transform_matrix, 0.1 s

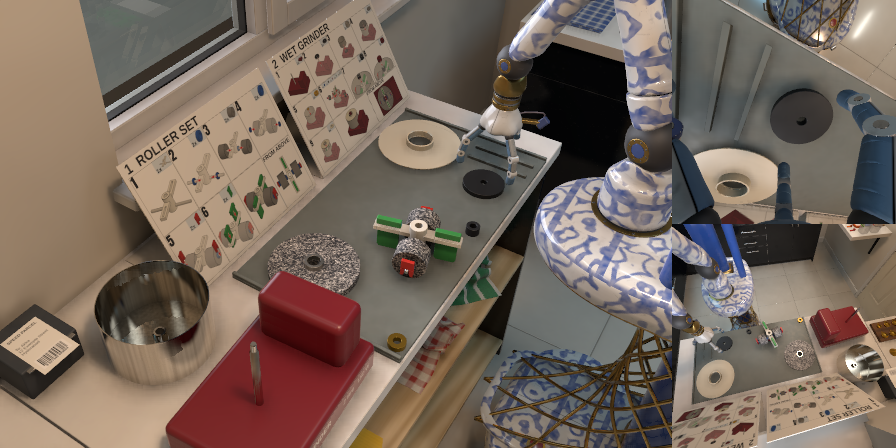R 384 -73 919, 1 7 -100, 10 99 7, 142, tips 0 -111 126, 63 36 147, -63 36 147. Base. Camera -32 1269 1961, 39 -63 -67, -84 -54 1
matrix: -0.995 0.096 0.006 0.384 0.097 0.993 0.067 -0.073 0.000 0.068 -0.998 0.919; gripper: 0.142; thumb: 0.000 -0.111 0.126; index: 0.063 0.036 0.147; middle: -0.063 0.036 0.147
base: 0.000 0.000 0.000

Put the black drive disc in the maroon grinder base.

matrix: -0.995 0.097 0.006 0.383 0.097 0.993 0.067 -0.074 0.001 0.068 -0.998 0.914; thumb: 0.000 -0.112 0.127
